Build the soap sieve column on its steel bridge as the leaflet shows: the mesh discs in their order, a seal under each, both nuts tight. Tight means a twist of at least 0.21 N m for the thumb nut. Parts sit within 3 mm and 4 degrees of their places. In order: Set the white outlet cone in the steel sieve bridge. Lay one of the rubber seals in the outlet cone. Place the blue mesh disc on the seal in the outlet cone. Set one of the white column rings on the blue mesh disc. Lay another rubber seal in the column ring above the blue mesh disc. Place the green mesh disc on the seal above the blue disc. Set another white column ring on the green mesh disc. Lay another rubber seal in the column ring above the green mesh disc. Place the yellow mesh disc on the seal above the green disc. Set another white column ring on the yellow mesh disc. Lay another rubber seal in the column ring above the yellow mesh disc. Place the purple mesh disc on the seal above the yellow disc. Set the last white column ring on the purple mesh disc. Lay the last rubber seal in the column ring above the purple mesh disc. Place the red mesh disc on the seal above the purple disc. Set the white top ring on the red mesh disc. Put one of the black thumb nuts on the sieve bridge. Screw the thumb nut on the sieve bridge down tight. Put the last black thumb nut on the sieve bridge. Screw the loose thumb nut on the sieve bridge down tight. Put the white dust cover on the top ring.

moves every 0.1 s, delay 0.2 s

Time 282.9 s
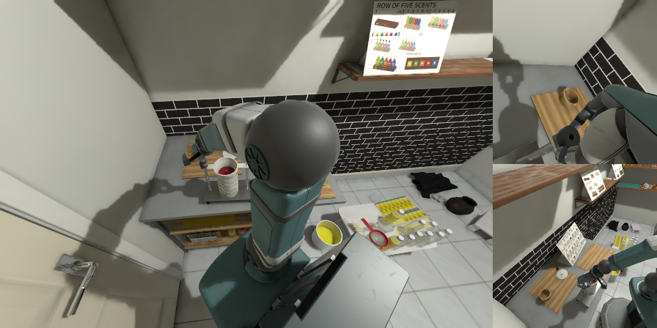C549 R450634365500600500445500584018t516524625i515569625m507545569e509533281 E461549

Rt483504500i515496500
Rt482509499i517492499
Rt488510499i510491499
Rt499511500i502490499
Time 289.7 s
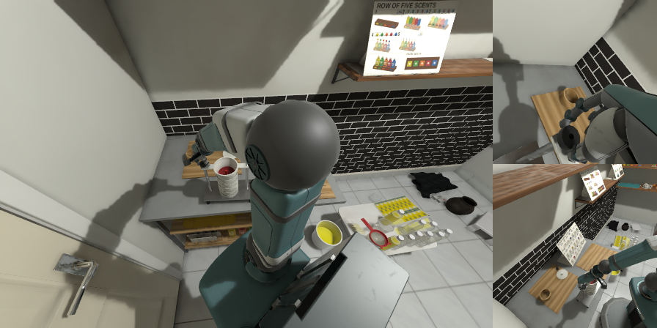C549 R450634365500600500445500584005t500532624i530560625m506545569e509533281 E461549

Rt514508497i492492496
Rt514509497i492491496
Rt513511497i492490496
Rt512512497i494489497
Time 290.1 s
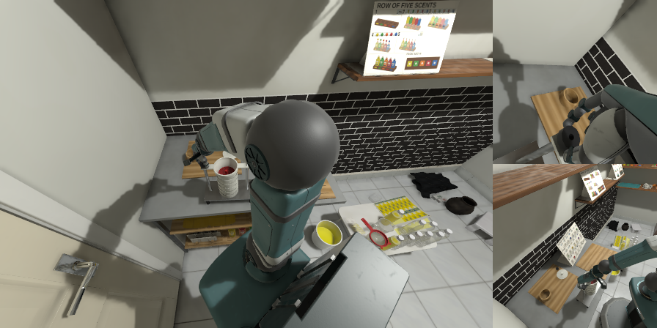C549 R450634365500600500445500584011t506528624i525564625m506545569e509533281 E461549

Rt510513496
Rt504499500i497502500
Rt502495500i498504500
Rt501495500i499505500
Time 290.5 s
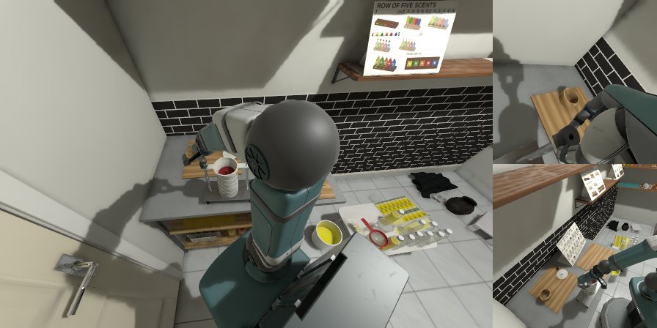C549 R450634365500600500445500584015t515526624i516567625m507545569e509533281 E461549

R500500500t496497500i505503500
Rt488501500i512499500
Rt482506500i517494500
Rt483509500i514492500
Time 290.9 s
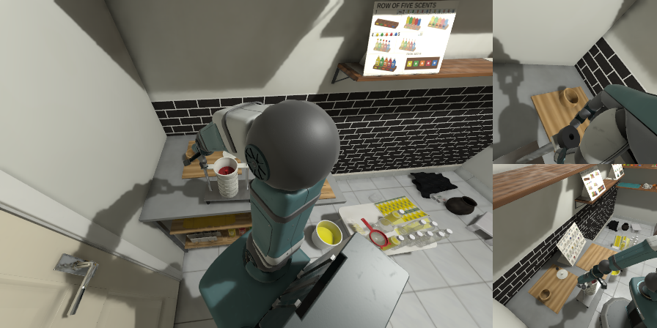C549 R450634365500600500445500584022t516521624i516571625m507545569e509533281 E461549

Rt492510499i507491499
Rt503512499i498489498
Rt510514499i493487497
Rt512508500
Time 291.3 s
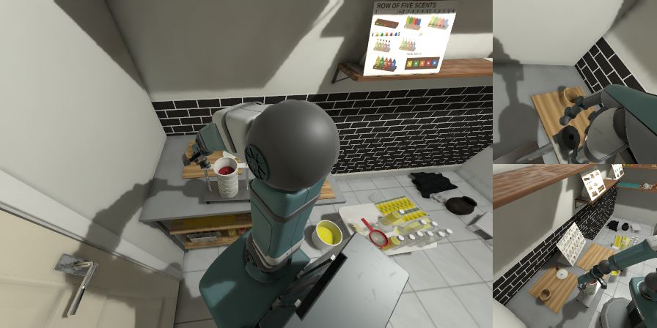C549 R450634365500600500445500584008t497530624i533562625m506545569e509533281 E461549

Ri494491497
Rt512507499i494492497
Rt512507498i493492496
Rt513508498i492492496
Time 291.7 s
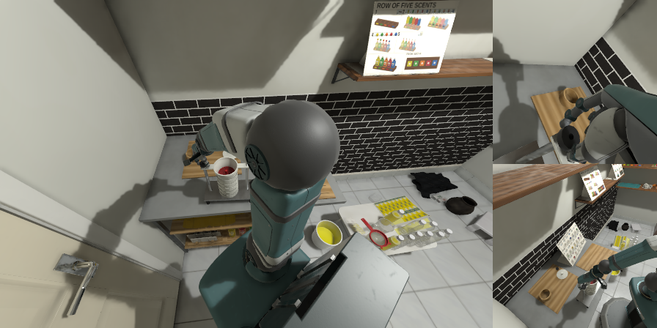C549 R450634365500600500445500584006t500532625i530560625m506545569e509533281 E461549

Rt514509497i492492496
Rt514510497i492491496
Rt513512496i493490496
Rt511513496
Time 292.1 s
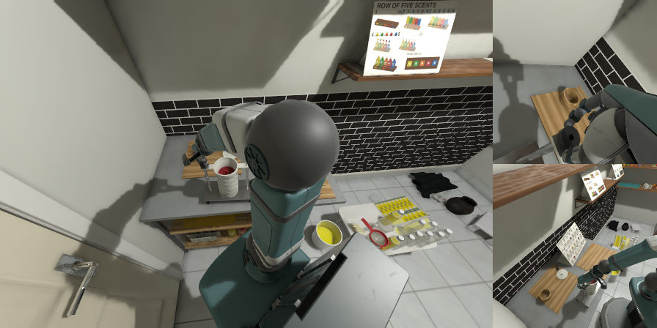C549 R450634365500600500445500584012t507527624i523564625m506545569e509533281 E461549

Rt506499500i496501500
Rt504497500i498503500
Rt503495500i499505500
Rt499496500i502504500
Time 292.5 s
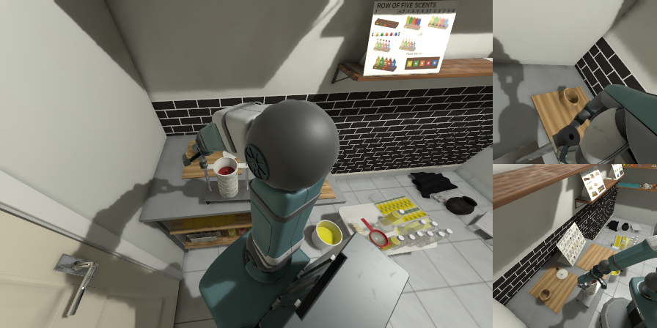C549 R450634365500600500445500584016t515525624i515567625m507545569e509533281 E461549

Rt490499500i508501500
Rt483504500i515496500
Rt482508500i517492500
Rt489510500i511491500
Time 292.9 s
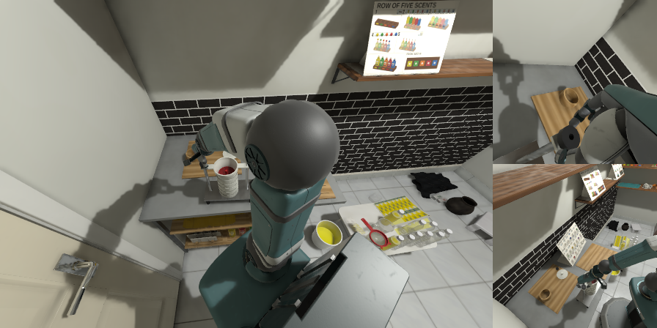C549 R450634365500600500445500584022t511521624i520571625m506545569e509533281 E461549

Rt499511500i502489499
Rt507513499i494487497
Rt510513498i492487496
Rt511508499i493491497
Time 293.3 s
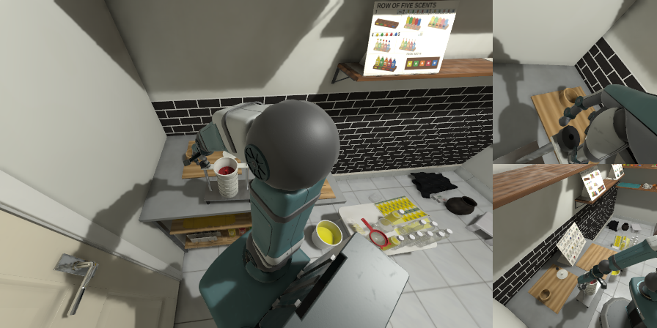C549 R450634365500600500445500584006t498532625i533560625m506545569e509533281 E461549

Rt512507499i494492497
Rt513507499i493492497
Rt513508498i492492496
Rt514509497i492492496
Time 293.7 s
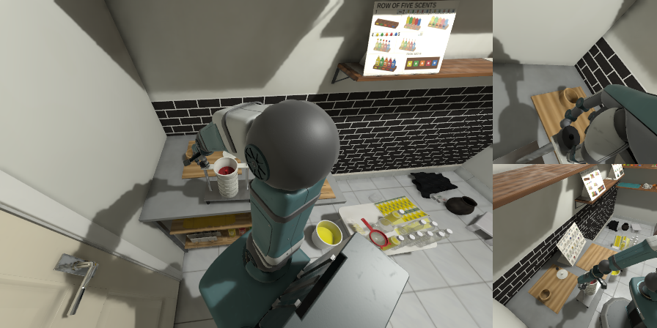C549 R450634365500600500445500584007t501531624i530560625m506545569e509533281 E461549

Rt514510497i492491496
Rt513511496i493490496
Rt512513496i494489496
hold
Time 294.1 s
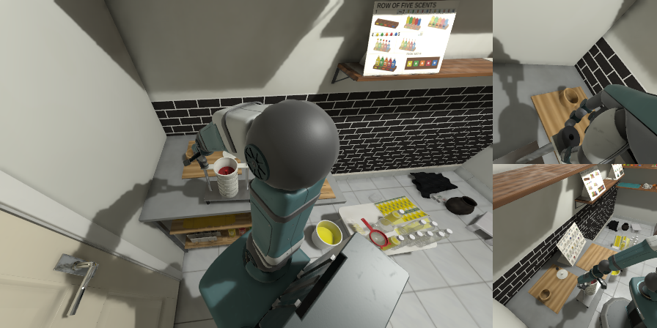C549 R450634365500600500445500584013t509526624i521565625m506545569e509533281 E461549

Rt504498500i497502500
Rt502495500i499505500
Rt500495500i500505500
Rt494497500i506503500
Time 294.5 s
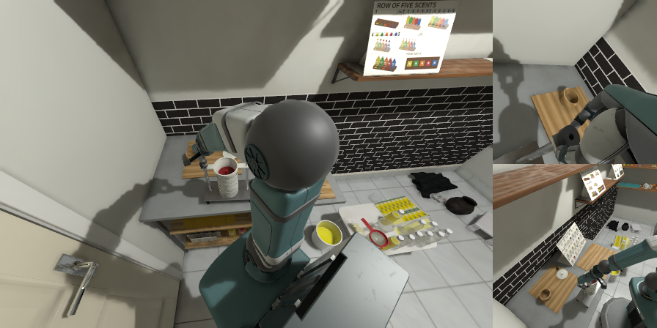C549 R450634365500600500445500584017t516525624i515567625m507545569e509533281 E461549

Rt486502500i513498500
Rt481507500i517493500
Rt485510500i513491500
Rt494510499i505490499
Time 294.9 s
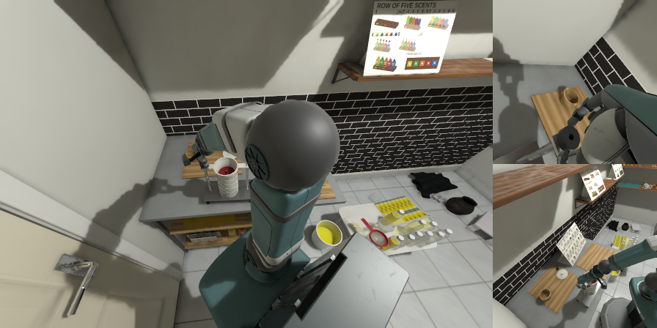C549 R450634365500600500445500584021t507522624i524570625m506545569e509533281 E461549

Rt505512499i497488498
Rt511513499i493487497
Rt512508500i494491497
Ri493492497
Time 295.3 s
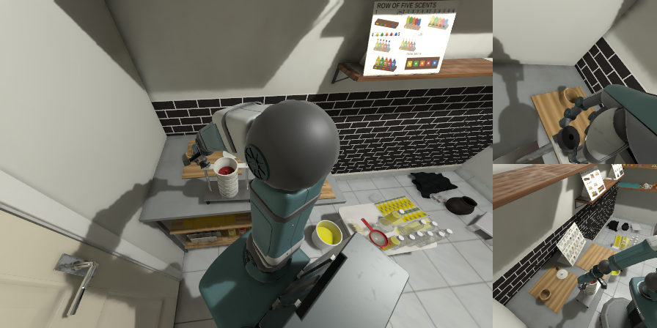C549 R450634365500600500445500584005t498532624i532560625m506545569e509533281 E461549

Rt512507499
Rt512507498i492492496
Rt513508497i492492496
Rt514509497i492492496
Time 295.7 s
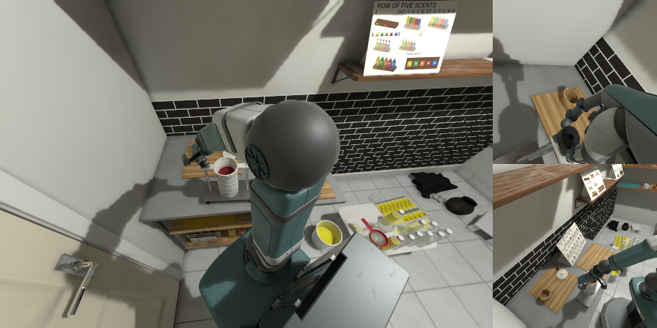C549 R450634365500600500445500584007t501531624i529561625m506545569e509533281 E461549

Rt514511497i493490496
Rt513512497i494489497
hold
Rt505499500i496501500
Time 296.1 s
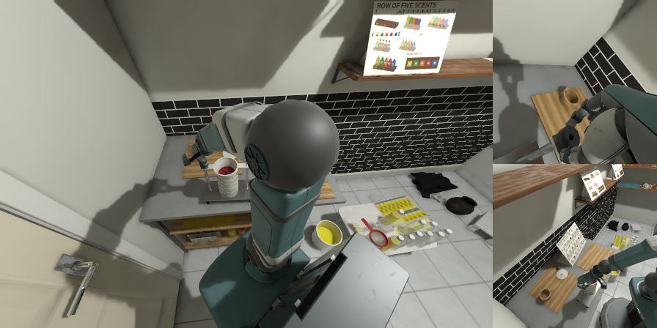C549 R450634365500600500445500584014t510526624i520566625m506545569e509533281 E461549

Rt503496500i498504500
Rt502495500i499505500
Rt497496499i503504499
Rt488500499i510500499
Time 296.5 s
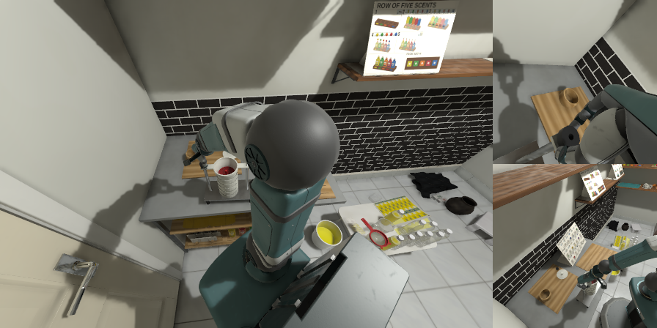C549 R450634365500600500445500584018t516524625i515569625m507545569e509533281 E461549

Rt482505500i516495500
Rt482509500i516492500
Rt491510500i509491500
Rt501512500i500489499
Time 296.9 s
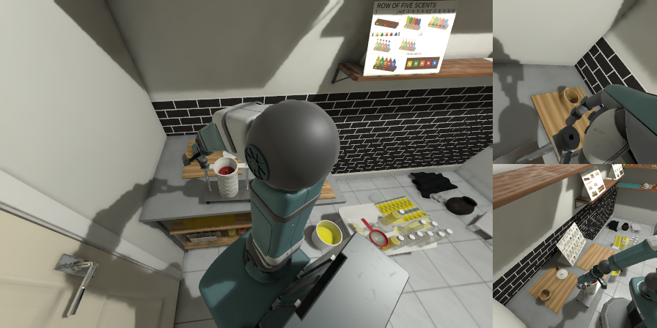C549 R450634365500600500445500584019t503523624i527569625m506545569e509533281 E461549

Rt509513499i493487497
Rt510512499i492487497
Rt511507499i494491497
Rt512506499i494492497
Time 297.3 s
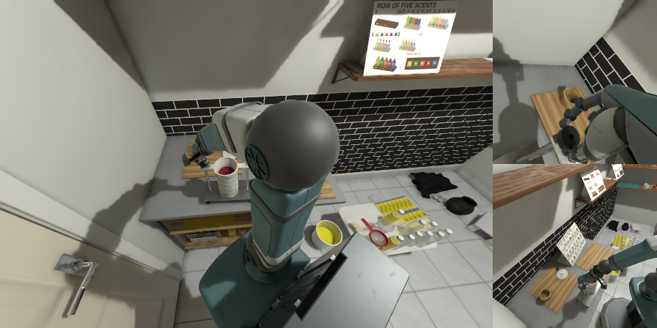C549 R450634365500600500445500584004t499533624i531559625m506545569e509533281 E461549

Rt513506499i493492497
Rt513508498i492492496
Rt514509497i492492496
Rt514510497i492491496
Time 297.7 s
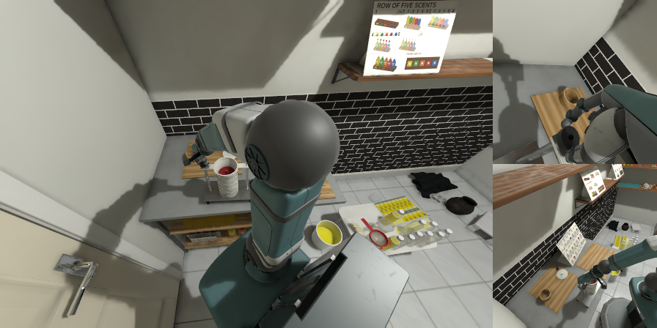C549 R450634365500600500445500584009t502530624i528562625m506545569e509533281 E461549

Rt513511496i493490496
Rt512513496
hold
Rt504498500i498503500
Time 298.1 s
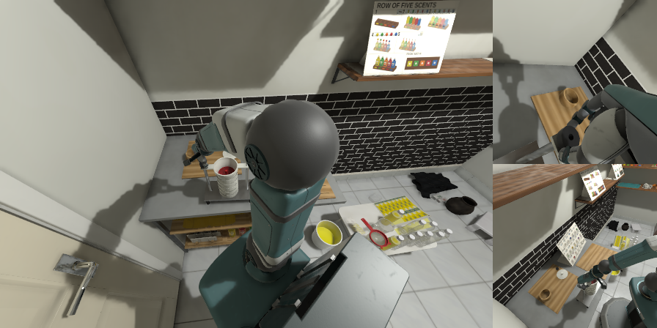C549 R450634365500600500445500584015t512526624i518566625m506545569e509533281 E461549

Rt502495500i498505500
Rt500495500i500505500
R500500500t492497500i507502500
Rt484502500i514497500
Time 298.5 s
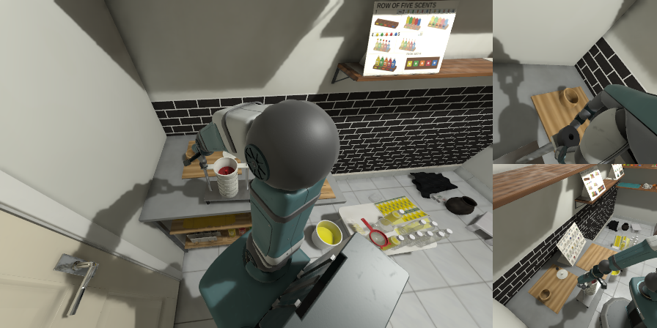C549 R450634365500600500445500584019t516523624i515570625m507545569e509533281 E461549

Rt481508500i517492500
Rt487510500i512491500
Rt497511500i504490499
Rt507513499i496488497
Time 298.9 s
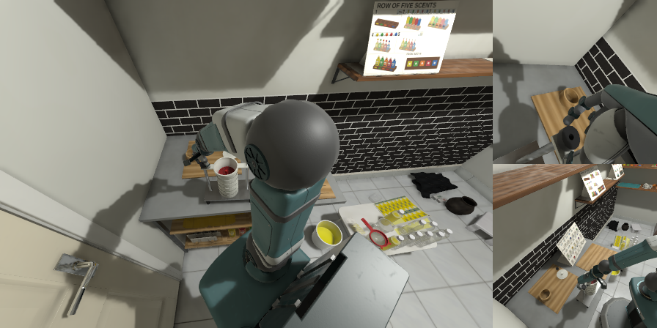C549 R450634365500600500445500584016t499525624i530566625m506545569e509533281 E461549

Rt510513499i492487497
Rt511508500i493491498
Rt511507499i493492497
Rt512507499i493492496
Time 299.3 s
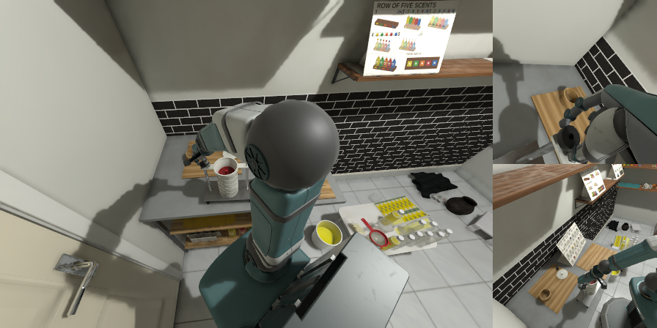C549 R450634365500600500445500584004t499533624i531559625m506545569e509533281 E461549

Rt513508498i493492496
Rt513509497i492492496
Rt514510497i492491496
Rt514511496i493490496
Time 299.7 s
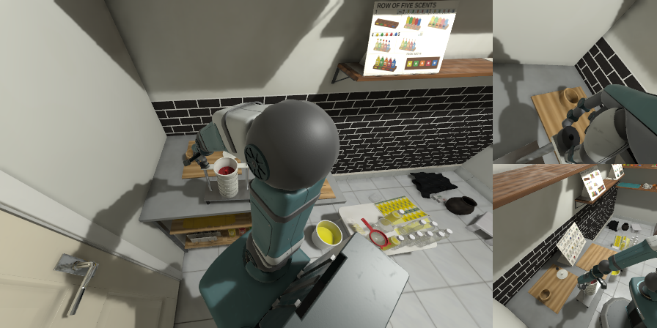C549 R450634365500600500445500584010t503529624i526563625m506545569e509533281 E461549

Rt512512496i494489496
Rt510513496
Rt504499500i497502500
Rt502496500i499505500
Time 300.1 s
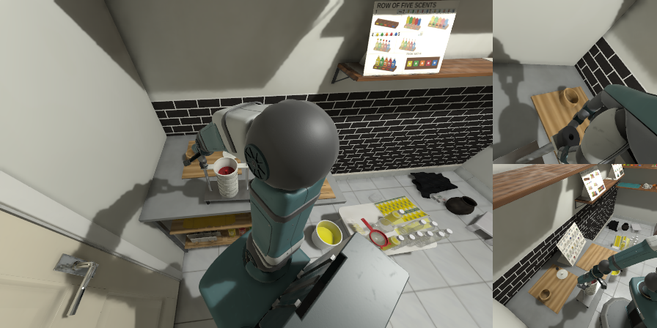C549 R450634365500600500445500584015t514526624i516566625m506545569e509533281 E461549

Rt500495500
Rt495497500i504503500
Rt487500500i512499500
Rt482506500i517494500
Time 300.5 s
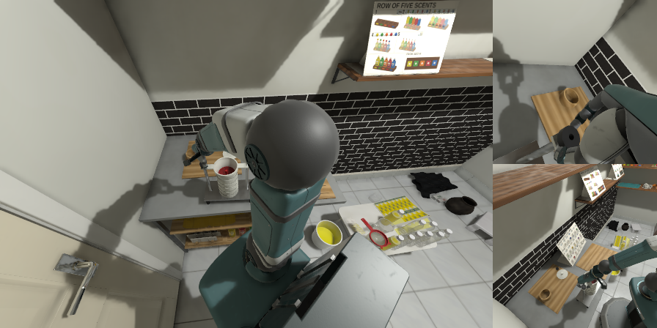C549 R450634365500600500445500584021t516522624i515571625m507545569e509533281 E461549

Rt483509500i515492500
Rt492510500i507491500
Rt503512499i498489498
Rt510514499i493486497
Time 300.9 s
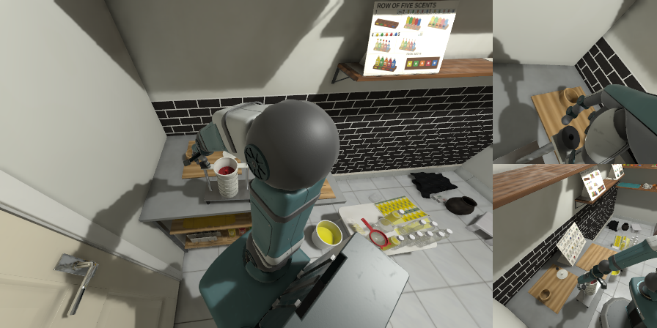C549 R450634365500600500445500584013t497527625i532565625m506545569e509533281 E461549

Rt512508499i493490497
hold
Rt512506499i494492497
Rt512507498i493492496
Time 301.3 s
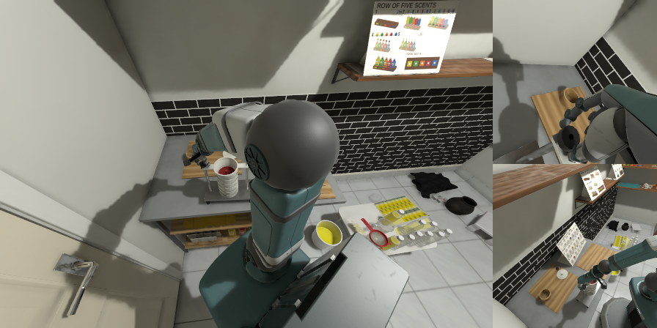C549 R450634365500600500445500584005t499533624i530560625m506545569e509533281 E461549

Rt513508498i492492496
Rt514509497i492492496
Rt514510497i492491496
Rt513512496i493489496
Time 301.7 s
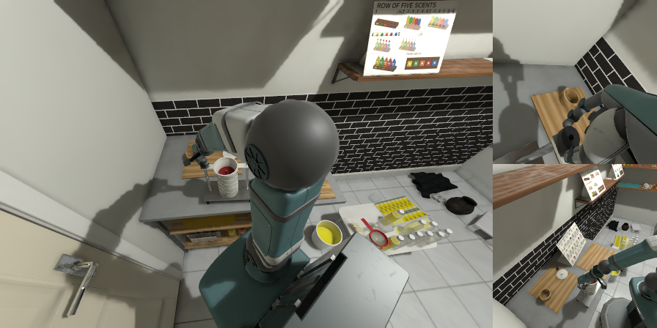C549 R450634365500600500445500584011t504528624i525563625m506545569e509533281 E461549

Rt511513497
Rt506499500i497501500
Rt504497500i499503500
Rt502495500i499505500
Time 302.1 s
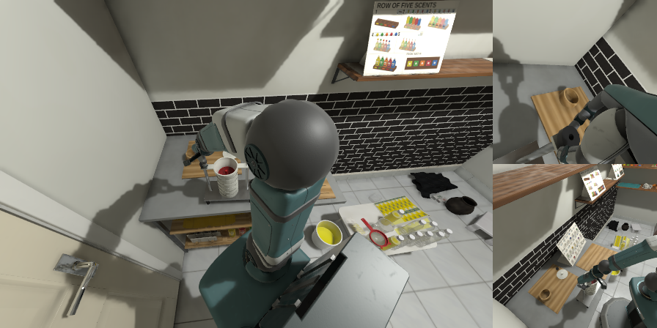C549 R450634365500600500445500584015t514526624i515566625m507545569e509533281 E461549

R500500500t498496500i502504500
Rt490499500i509501500
Rt483504500i515496500
Rt482509500i517492500
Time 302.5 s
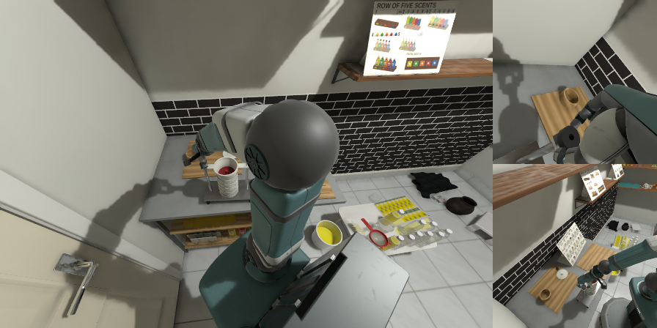C549 R450634365500600500445500584022t515521624i516571625m507545569e509533281 E461549

Rt488510500i510491500
Rt499511500i502490499
Rt508513499i494487497
Rt511513498i492487496
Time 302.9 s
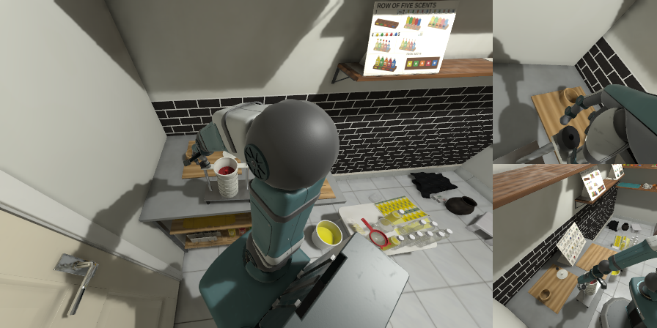C549 R450634365500600500445500584010t496529625i533563625m506545569e509533281 E461549

Rt511507499i494491497
Rt512506499i494492497
Ri493492497
Rt513508498i492492496
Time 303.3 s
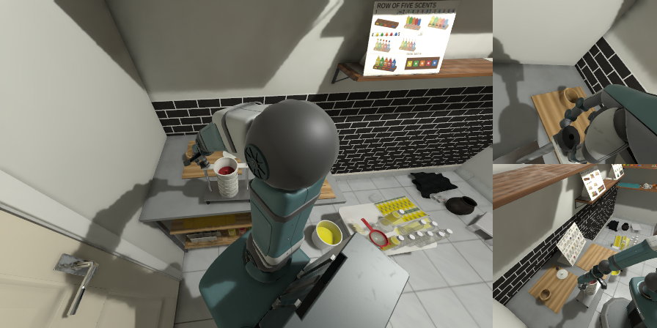C549 R450634365500600500445500584005t499532624i530560625m506545569e509533281 E461549

Rt514509497i492492496
Rt514510497i492491496
Rt514511496i493490496
Rt512513496i494489496
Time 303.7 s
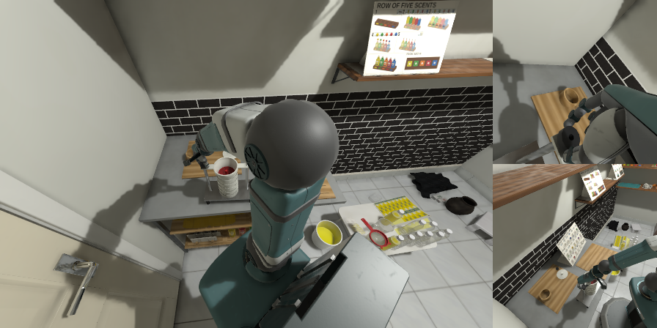C549 R450634365500600500445500584012t506527624i524564625m506545569e509533281 E461549

hold
Rt504498500i498502500
Rt502495500i499505500
Rt500495500i500505500
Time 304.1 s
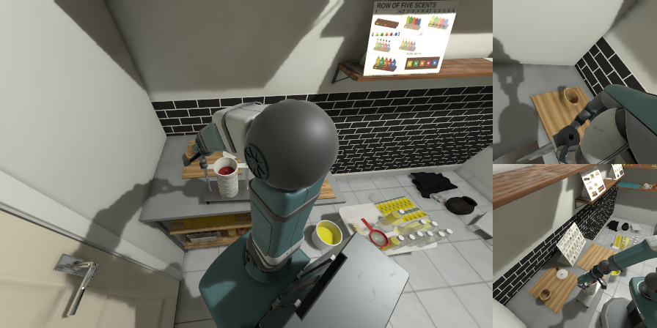C549 R450634365500600500445500584015t515526624i515566625m507545569e508533281 E461549

Rt494497500i506503500
Rt486502500i514498500
Rt482507500i518493500
Rt485510500i513491500
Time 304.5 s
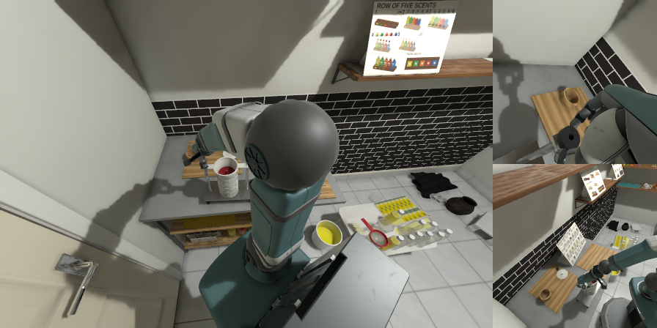C549 R450634365500600500445500584022t513521624i518571625m507545569e509533281 E461549

Rt494510500i505490500
Rt504512499i496488498
Rt510513499i492487497
Rt512508500
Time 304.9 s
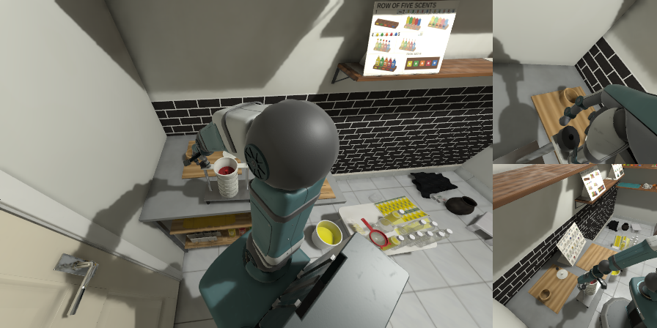C549 R450634365500600500445500584007t497531624i533561625m506545569e509533281 E461549

Ri494492497
Rt512507499i494492497
Rt513508498i493492496
Rt513508497i492492496
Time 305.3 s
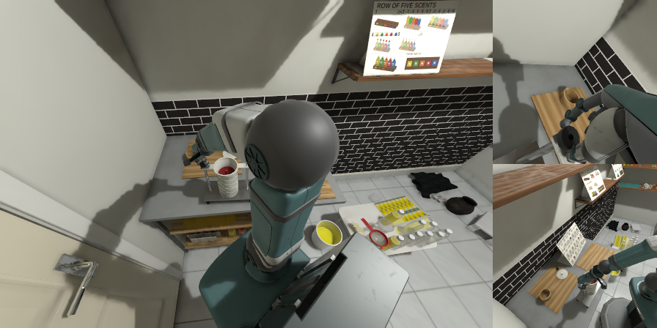C549 R450634365500600500445500584006t500531625i530560625m506545569e509533281 E461549

Rt514509497i492492496
Rt514511496i492490496
Rt513512496i494489496
Ri496488496
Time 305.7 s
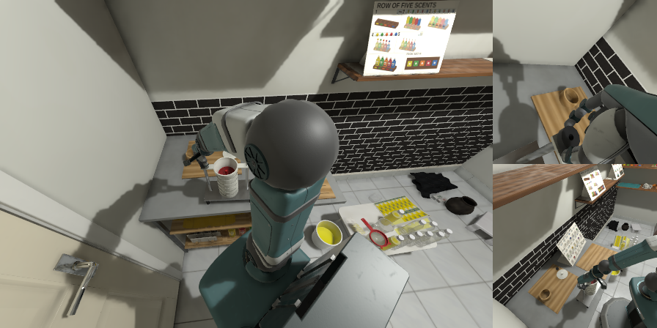C549 R450634365500600500445500584013t508527624i522565625m506545569e509533281 E461549

Rt505499500i497501500
Rt503496500i498504500
Rt502495500i499505500
Rt497497500i503504500
